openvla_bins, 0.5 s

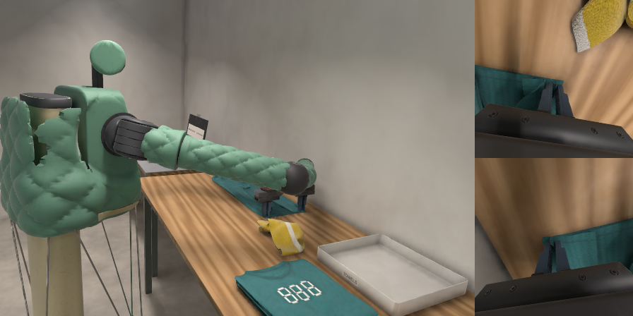R 316 248 1758, -4 97 23, -90 6 -43, 9. L 133 263 1664, -4 97 23, -90 6 -43, 9. Base. Camera 644, 5 -97 -23

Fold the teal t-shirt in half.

126 128 127 128 128 128 9 130 128 129 128 128 128 8 128 128 128
